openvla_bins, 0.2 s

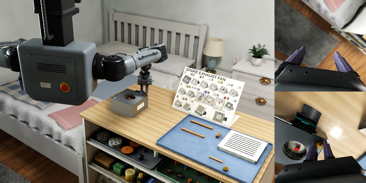R 48 11 2017, -1 90 44, 100 -1 5, 22. L -686 -19 1891, -2 90 44, 98 11 -19, 94. Base. Camera 1004, 2 -90 -44

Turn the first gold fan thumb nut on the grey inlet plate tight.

128 128 128 127 199 163 0 128 128 128 128 128 128 255 128 128 128
